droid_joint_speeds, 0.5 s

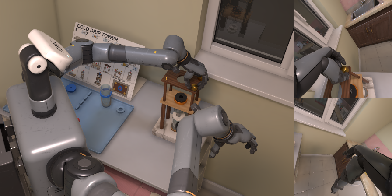R joints 79 94 -65 133 74 -69 64, 541 -225 1338, 0 0 -100, 100 0 0, 96, tips 17 -13 122, 29 106 123, 6 107 125, -18 107 121. L joints 44 52 -40 95 54 -64 23, 677 207 1164, 0 0 -100, -94 34 0, 26, tips 18 -26 123, 25 -68 124, 6 -68 124, -13 -42 58. Torso joints 870. Base. Camera -13 -780 2315, 30 62 -72, 91 -40 3

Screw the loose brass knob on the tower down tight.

[0.00, 0.01, 0.00, 0.00, 0.01, 0.00, 0.00, 0.00, 0.000, 0.000, 0.000, 0.000, 0.000, 0.000, 0.000, 0.000, 0.000, 0.000, 0.000, 0.000, 0.17, -0.46, -0.17, -0.21, -0.93, -1.07, 1.93, 0.72, 0.000, 0.000, 0.000, 0.000, 0.000, 0.000, 0.000, 0.000, 0.000, 0.000, 0.002, 0.010, -0.002, 0.000, 0.000, 0.000]
